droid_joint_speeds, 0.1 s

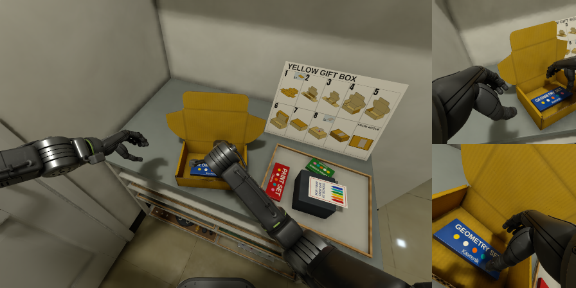R joints 21 3 -41 98 -14 -81 45, 521 -4 852, 11 1 -99, 99 -6 11, 69, tips 13 -2 105, 18 80 105, 3 80 106, -11 81 102, -22 78 91. L joints 94 78 -121 121 44 -12 73, 472 221 960, 9 -54 -84, -97 13 -19, 35, tips 13 -15 105, 18 -63 105, 3 -63 105, -10 -64 102, -23 -66 92. Torso joints 756. Base. Camera 129 3 1420, 63 0 -78, 0 -100 0

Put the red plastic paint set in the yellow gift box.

[-0.32, 0.64, 0.45, 0.73, 0.76, 0.29, -0.71, 0.14, 0.000, 0.000, 0.000, 0.000, 0.000, 0.000, 0.000, 0.000, 0.000, 0.000, 0.000, 0.000, 0.000, 0.000, 0.000, -0.01, -0.01, 0.01, 0.00, -0.01, -0.01, 0.01, 0.56, 0.000, 0.000, 0.000, 0.000, 0.000, 0.000, 0.000, 0.000, 0.000, 0.000, 0.000, 0.000, 0.000, 0.000, 0.000, 0.000, 0.000, 0.000, 0.00]
